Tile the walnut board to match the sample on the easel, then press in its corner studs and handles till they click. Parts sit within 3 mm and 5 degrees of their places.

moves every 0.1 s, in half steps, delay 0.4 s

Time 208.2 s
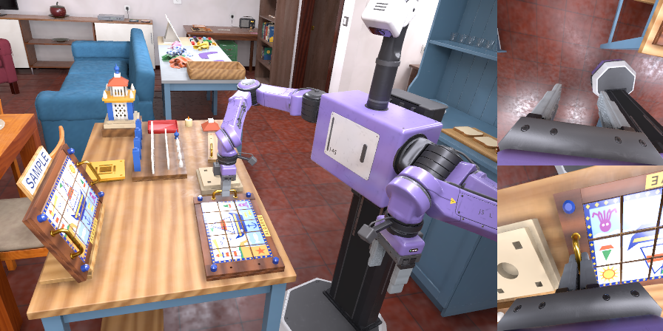C528 R491669512498600500523500403009e507599593 L582633384500600500477500597067e663600380

hold
hold
R500494500500500497515
hold
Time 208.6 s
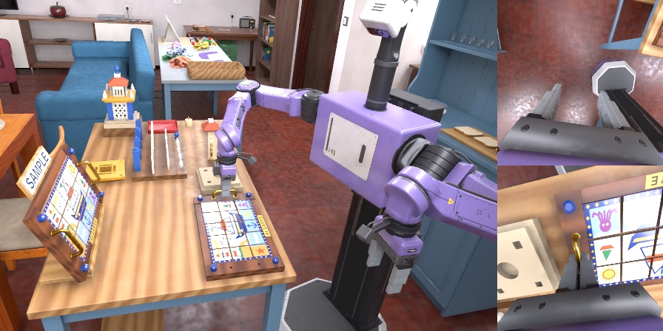C528 R491669512499600500523500403009e508600593 L582633384500600500477500597067e663600380

hold
R500500500500500500500
hold
hold
hold
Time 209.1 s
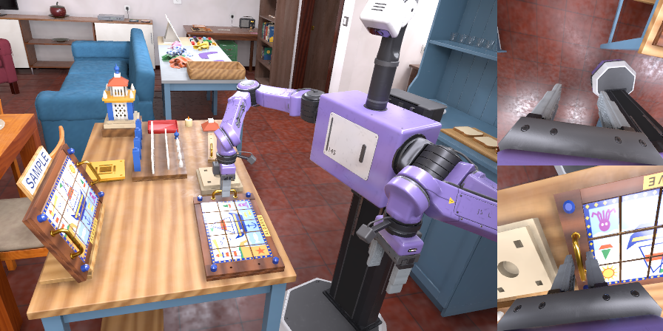C528 R491668512500600499523500403024e507600593 L582633384500600500477500597067e663600380

R501474501
R500452506500498500500
R492448534500488500500
R485464570500474500500
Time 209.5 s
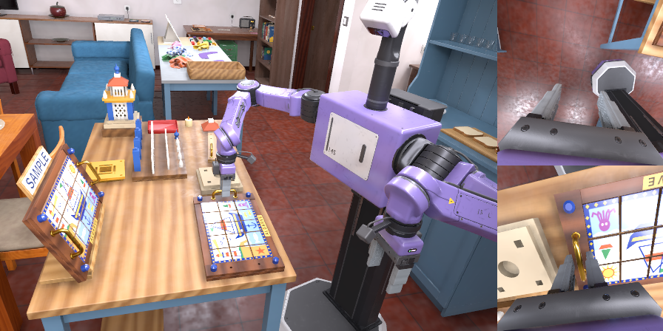C528 R490668512500600499523500403024e507600593 L582633384500600500477500597067e663600380

R478480609500458500500
R471488633500446500500
R470494646501438499500
R467498649503432500500
